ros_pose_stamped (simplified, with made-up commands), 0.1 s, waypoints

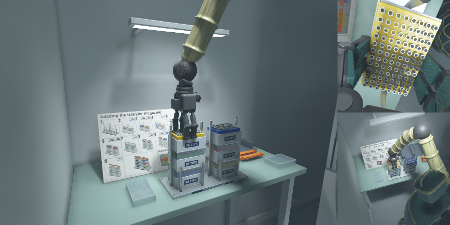R 622 -158 220, 0 -1 -100, -91 41 0, 73. Base. Camera 216 389 423, 65 -74 -18, -75 -66 0
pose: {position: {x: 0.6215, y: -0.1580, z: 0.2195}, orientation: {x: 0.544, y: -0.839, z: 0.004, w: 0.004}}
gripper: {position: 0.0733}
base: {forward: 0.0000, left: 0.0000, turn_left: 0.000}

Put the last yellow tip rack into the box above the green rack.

pose: {position: {x: 0.6218, y: -0.1580, z: 0.2177}, orientation: {x: 0.538, y: -0.843, z: 0.004, w: 0.005}}
gripper: {position: 0.0875}
base: {forward: 0.0000, left: 0.0001, turn_left: 0.000}
